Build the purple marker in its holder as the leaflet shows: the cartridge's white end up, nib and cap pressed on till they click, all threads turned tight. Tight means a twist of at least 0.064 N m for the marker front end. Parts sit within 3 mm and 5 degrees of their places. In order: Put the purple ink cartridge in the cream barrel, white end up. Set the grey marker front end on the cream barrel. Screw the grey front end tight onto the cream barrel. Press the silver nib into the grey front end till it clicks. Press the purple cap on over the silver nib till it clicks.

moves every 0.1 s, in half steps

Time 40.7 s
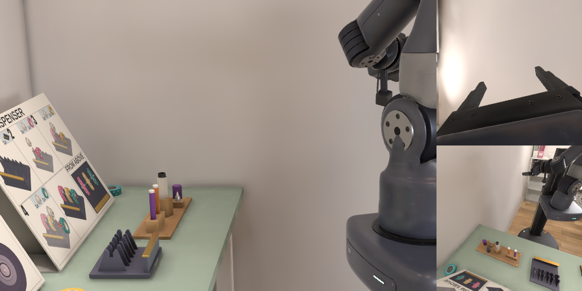C515 R599557609565529570425536555110e590483514

R498500501500500500460
R492502501499502503460
R481506500498506507460
R459516498500512517460
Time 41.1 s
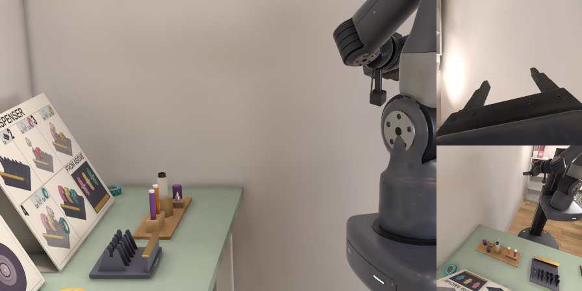C515 R596559609566532568425534557087e590482516

R435526496499520528460
R414532497498526535460
R401536495498530541460
R394538493496532544460
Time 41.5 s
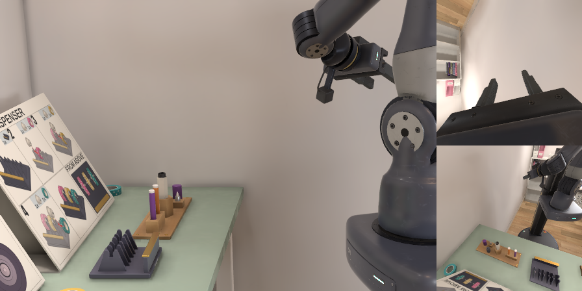C515 R577566607567551554431515571051e584480529

R391540492497532546500
R387540493497534546500
R387538493495534546500
R385538494496532548500
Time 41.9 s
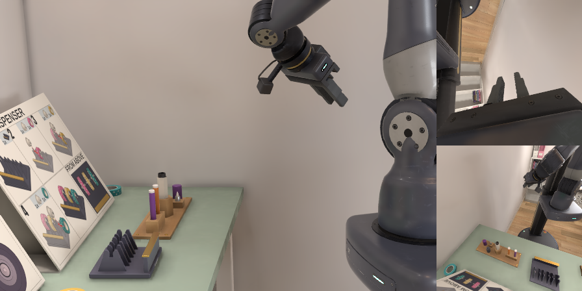C515 R552574606557573537449496586024e572481540

R385536494498532547500
R385536494497532546500
R384534497497534546500
R384534497498534547500
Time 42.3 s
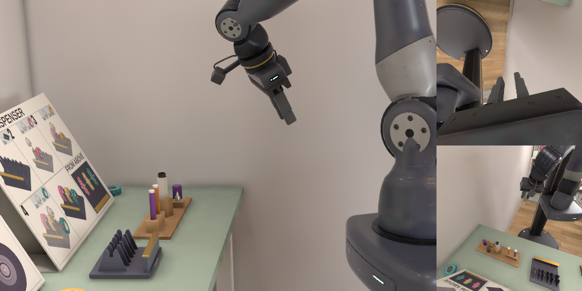C515 R527582604537590524475485596024e563483546

R384534495498532547500
R382534495498532547500
R382534497498532547500
R383536499496532548500
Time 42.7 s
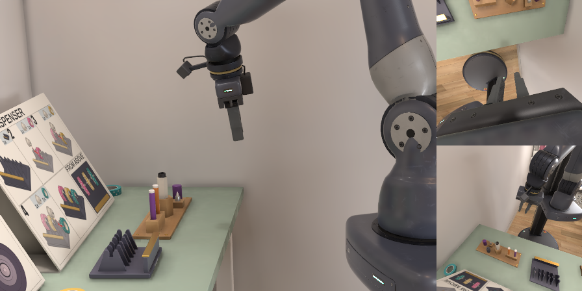C515 R502589603510598516503483599024e555485551

R383536499496532548500
R383536499498532547500
R384538501497532546500
R394536501498530543500
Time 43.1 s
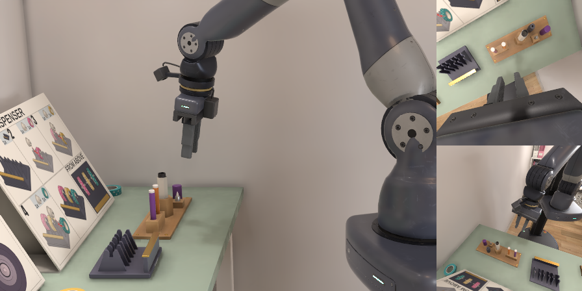C515 R477598603481597515530492595024e546490556

R403534502500528540500
R427524503499522532500
R452514502499514522500
R475508500500508513500
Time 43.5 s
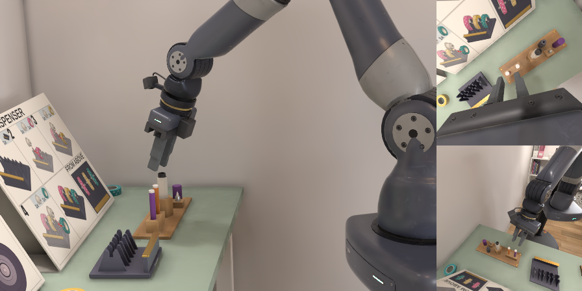C515 R463602603465592518544500590024e539494559

R492502501
hold
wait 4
R503498501
hold
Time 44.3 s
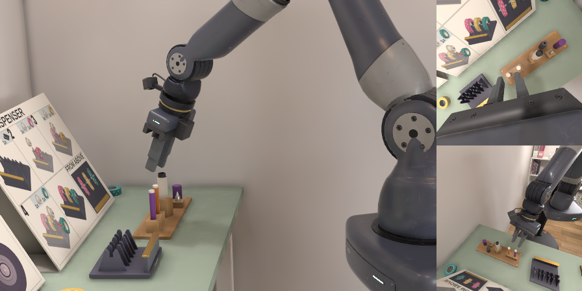C515 R462603603464591518545500589024e539494559

R502498499
hold
hold
R499512498
R495526498
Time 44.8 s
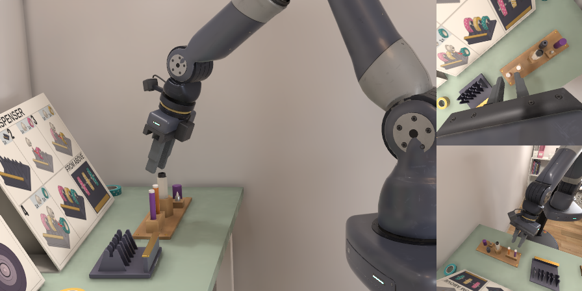C515 R462604603464592518545500589024e538494559

R488544496
R484554497
R489548498
R494534500
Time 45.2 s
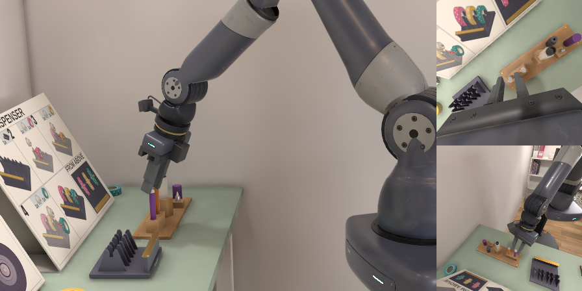C515 R459615602464592518545500589024e532500562

R498516501
hold
hold
R502500499500500500485
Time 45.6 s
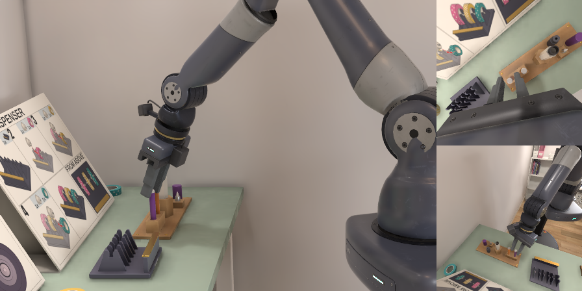C515 R459616603464591518545500589024e530501563

hold
hold
hold
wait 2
R502480499501500502497
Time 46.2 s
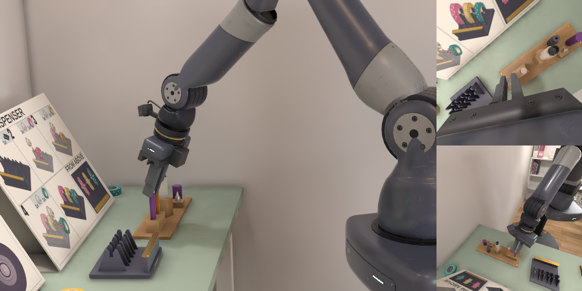C515 R459616603464592518545500589011e530501563

R502456499
R502426499500502500500
R501406502500506500500
R502406512500508500500
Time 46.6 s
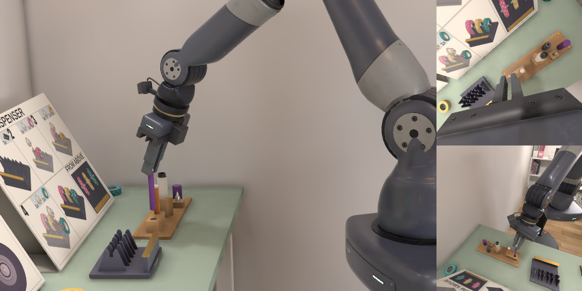C515 R459602603464591519547500588011e537495558

R504418528500508500500
R507446557499508498500
R512472581497506499500
R511490592498506501500
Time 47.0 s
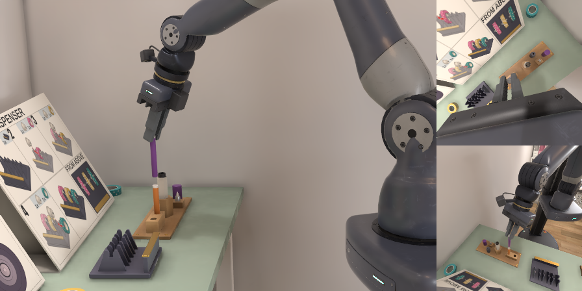C515 R461589614465592520551501586011e541493560

R511498585500506500500
R507510557
R504516528
R503510509
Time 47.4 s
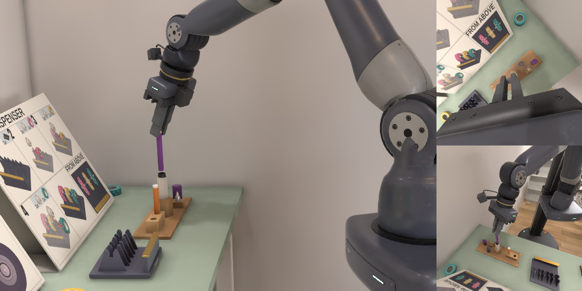C515 R462591627466592521554501584011e539497567

R503502501
hold
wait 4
R499500498
hold
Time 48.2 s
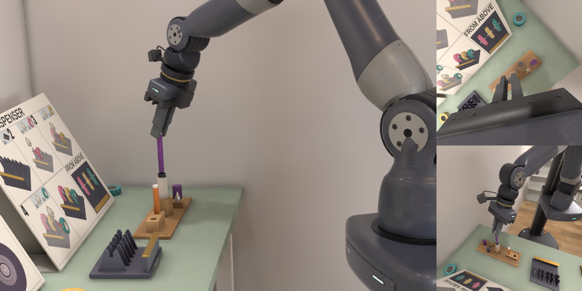C515 R462592627466592521554501584011e539497567

hold
R502498499
hold
R502502499
R502508499
R502510499
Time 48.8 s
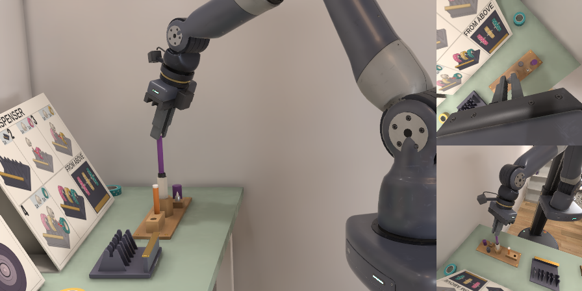C515 R462592627466592521554501584011e539497568

R502508499
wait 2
R502498499
hold
R502502499
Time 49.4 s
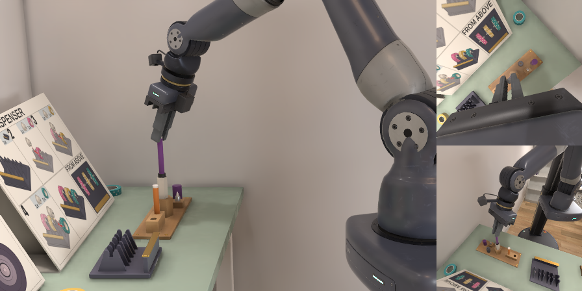C515 R462594627466592521554501584011e539498568

R502520499
R502540499
R500562500
R499574498
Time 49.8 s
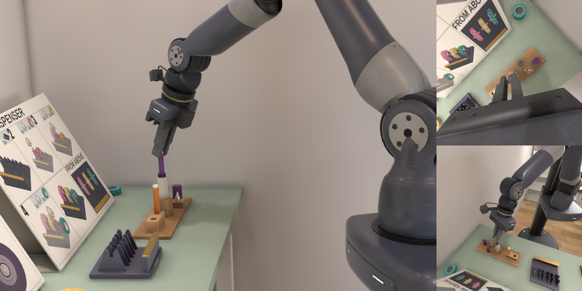C515 R462604627466592521554501584011e536501570

R501560497
R501534497501502502500
R502514499
R502504499500500500500
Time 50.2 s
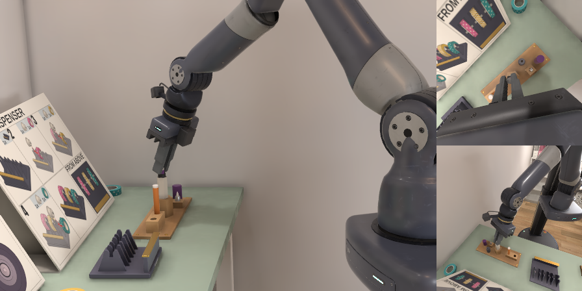C515 R462611627466591521554501584011e533504573

hold
hold
R502500499500500500525
hold
hold
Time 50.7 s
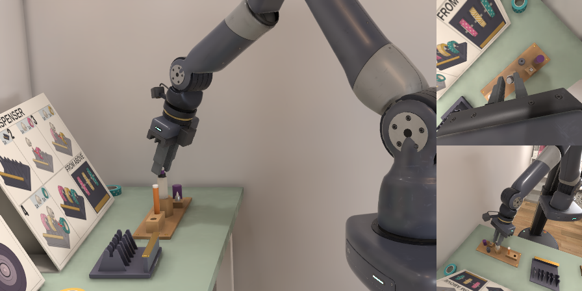C515 R462611627466591521554501584026e533504573

hold
hold
hold
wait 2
R500482500499500498500
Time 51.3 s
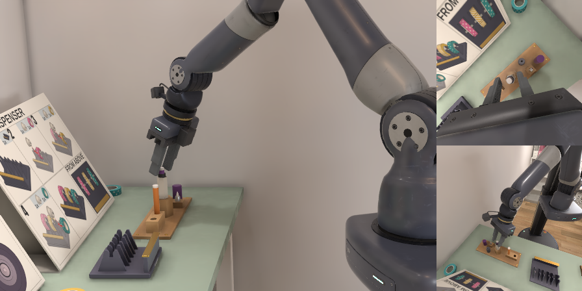C515 R462611627466592521554501584036e533504573

R499466504496500495500
R497466516492500488500
R495478529486498479500
R494490538484498474500
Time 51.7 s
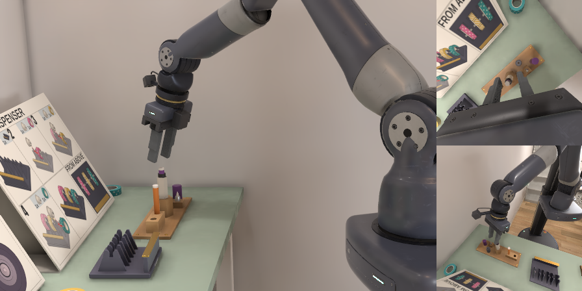C515 R462605632477596514553501585036e532506575

R495502540483498470500
R494514538483498470500
R495528534484500474500
R499552522488500483500
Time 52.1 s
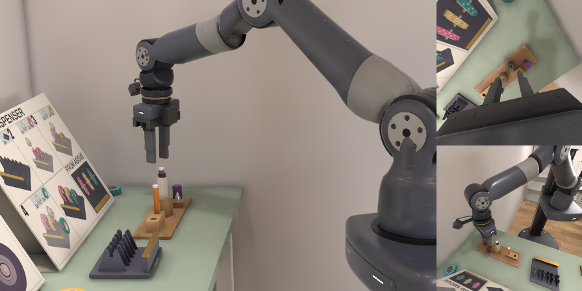C515 R460610640496600502553501585036e523522584

R501572510495500491500
R501568504499500496500
R500548500
R502524499
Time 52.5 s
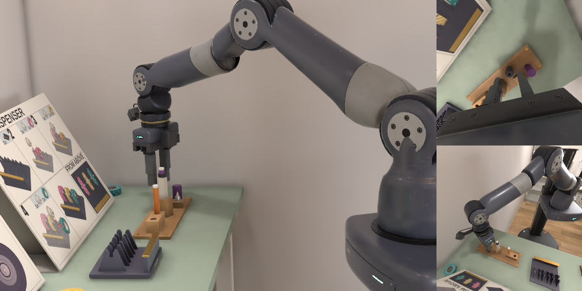C515 R460623641500600500553501585036e519532588

hold
R501498497
hold
hold
hold
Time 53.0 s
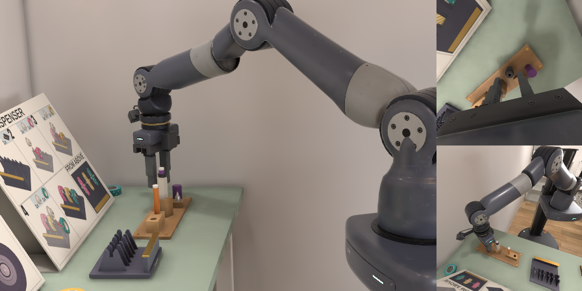C515 R460623641499600500553501585036e519532589

R502508499
R502520499
R502536499
R501544497
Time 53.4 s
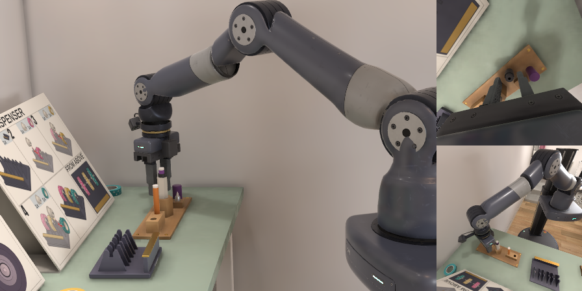C515 R460629641499600500553501585036e518534589

R501538497
R501526497
R502512499
hold
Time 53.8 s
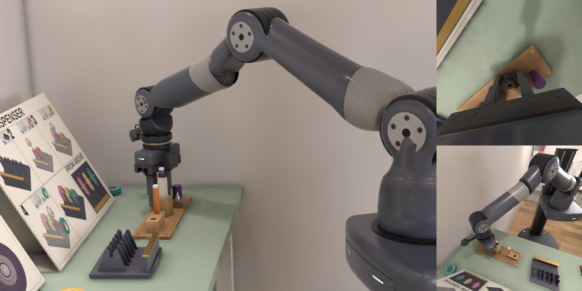C515 R460634640499600500553501585036e517538590

hold
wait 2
R501498497500500500464
hold
hold
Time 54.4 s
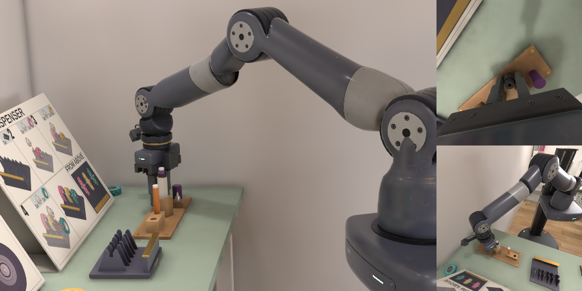C515 R460634640499600500553501585022e517538590

R502498499
hold
hold
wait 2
R502482499500496500500
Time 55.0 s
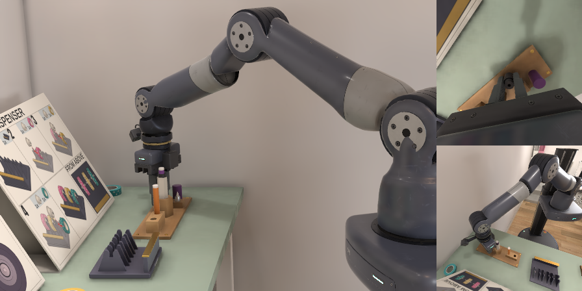C515 R460634640499600500553501585020e517538590

R502462499500490500500
R502440499500478500500
R501426497500468500500
R501418497500464500500
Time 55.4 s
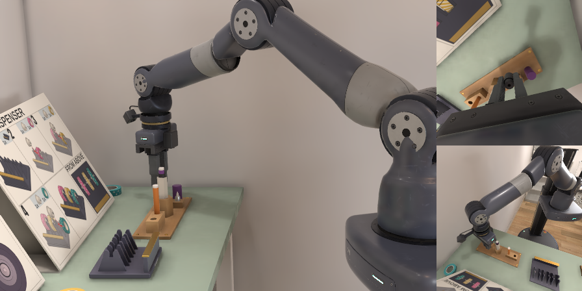C515 R460620640499600500536501593020e519532588

R501418497500464500500
R502428493500464500500
R504440488500464500500
R507458478500464500500
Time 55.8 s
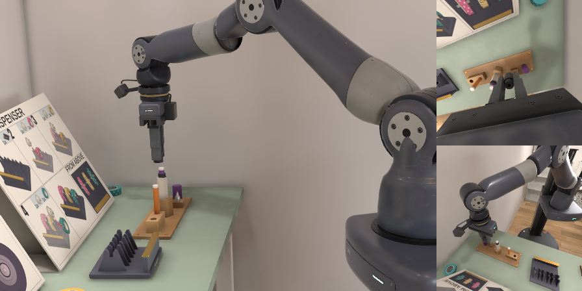C515 R461606639499600500510500600020e522524585

R507474472500464500500
R507484466500462500500
R509492461500462500500
R509498461500464500500
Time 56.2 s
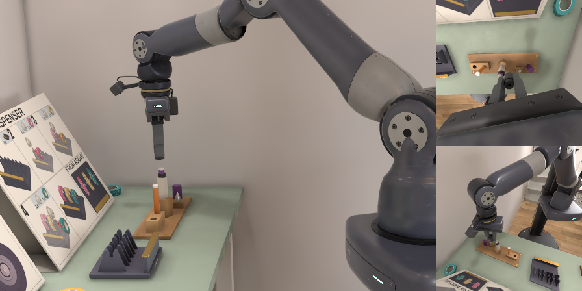C515 R462603631499600500481500598020e524517581

R509500465500468500500
R506508475500478500500
R505514483500488500500
R504512492500494500500
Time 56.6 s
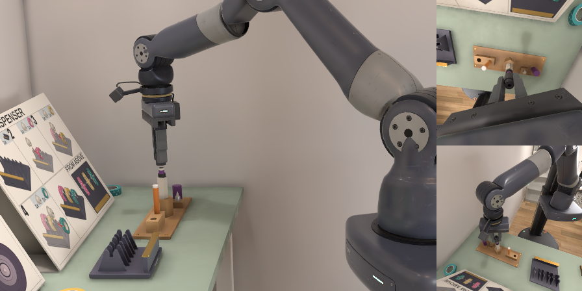C515 R463606627499600500467500594020e525514578

hold
hold
hold
R502512499
R502524499
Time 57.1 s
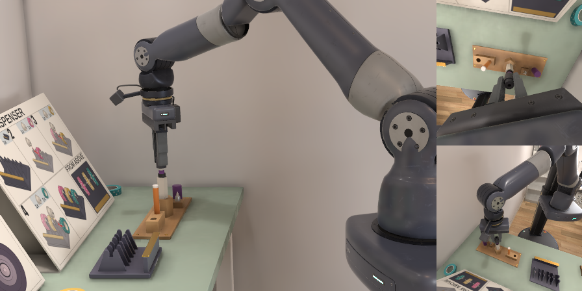C515 R463608627499600500467500594020e525515578

R502524499
R502516499
R502508499
hold
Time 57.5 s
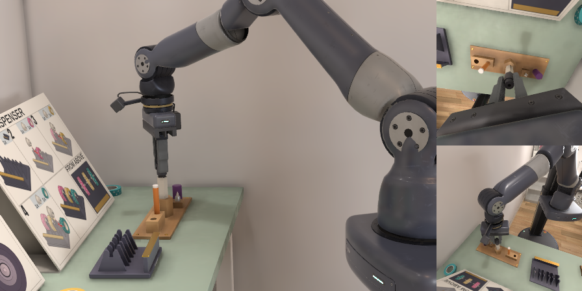C515 R463611627499600500467500594020e524516579

hold
R502502499500524500500
R502502499500552500500
R502502499500578500500
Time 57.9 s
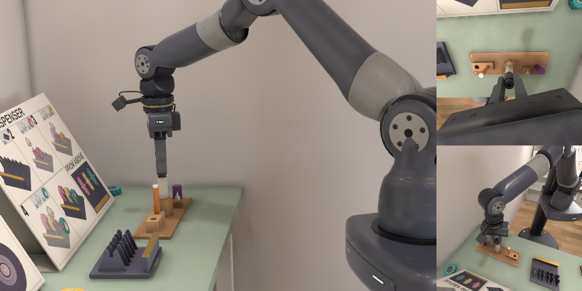C515 R463611627499600500491500600020e524516579

R501502497500596500500
R501502497500604500500
R501502497500604500500
R502502499500604500500
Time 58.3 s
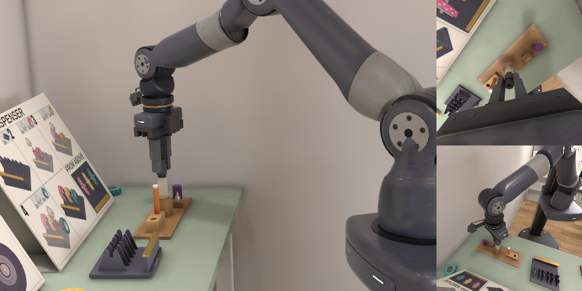C515 R463611627499600500562500578020e524516579

R502502499500604500500
R502502499500606500500
R501502497500606500500
R501502497500608500500
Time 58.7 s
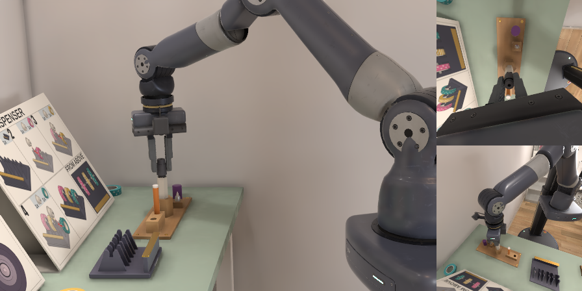C515 R463611627499600500599500512020e524516579

R499502498500606500500
R499502498500604500500
R501502497501604502500
R502502499501606502500
